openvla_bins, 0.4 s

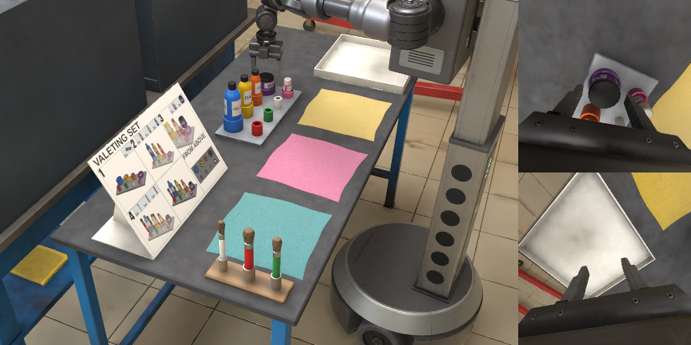R 393 -537 2230, 0 80 60, -77 38 -51, 59. L 24 -350 2152, 0 80 61, 97 15 -19, 74. Base. Camera 1110, 0 -80 -60

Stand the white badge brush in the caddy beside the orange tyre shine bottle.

128 128 128 128 128 128 136 128 85 93 128 128 128 172 128 128 128
